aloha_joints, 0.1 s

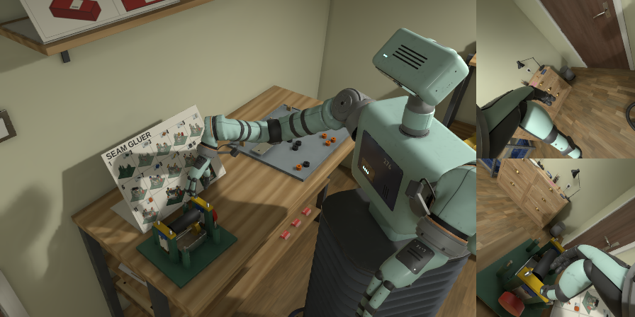R joints 39 42 -14 102 87 -100 30, 523 -221 193, -2 0 -100, 82 57 -1, 33, tips 12 17 104, 18 62 105, 3 62 105. L joints 116 119 -71 128 136 -115 92, 318 391 476, 0 0 -100, -94 -34 0, 81, tips 13 10 103, 18 -89 104, 3 -90 105. Torso joints 309. Base. Camera 608 659 992, -18 -77 -61, -97 23 0
[2.026, 2.081, -1.231, 2.229, 2.382, -2.008, 1.597, 1.00, 0.013, 0.010, 0.103, 0.018, -0.089, 0.104, 0.003, -0.090, 0.105, 0.673, 0.730, -0.248, 1.777, 1.519, -1.749, 0.528, 0.41, 0.012, 0.017, 0.104, 0.018, 0.062, 0.105, 0.003, 0.062, 0.105, 0.309, 0.000, 0.000, 0.000]

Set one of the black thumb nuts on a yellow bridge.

[2.026, 2.081, -1.231, 2.229, 2.382, -2.009, 1.597, 1.00, 0.013, 0.010, 0.103, 0.018, -0.089, 0.104, 0.003, -0.090, 0.105, 0.672, 0.730, -0.248, 1.777, 1.519, -1.748, 0.528, 0.72, 0.012, 0.001, 0.105, 0.019, 0.079, 0.106, 0.004, 0.075, 0.106, 0.309, 0.000, 0.000, 0.000]
